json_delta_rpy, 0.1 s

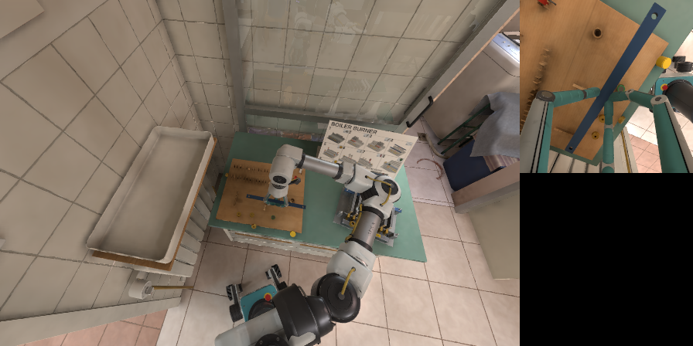R 452 -225 125, 0 0 -100, -83 55 0, 12, tips 0 -17 199, 5 8 196, -6 8 196. Base. Camera 159 -32 992, 47 -18 -86, -36 -93 0

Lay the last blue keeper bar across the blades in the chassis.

{"arm": {"position": {"x": -14.4, "y": -22.6, "z": 0.0}, "rotation": {"roll": -0.1, "pitch": -0.1, "yaw": -0.7}, "grip": 0.00}}
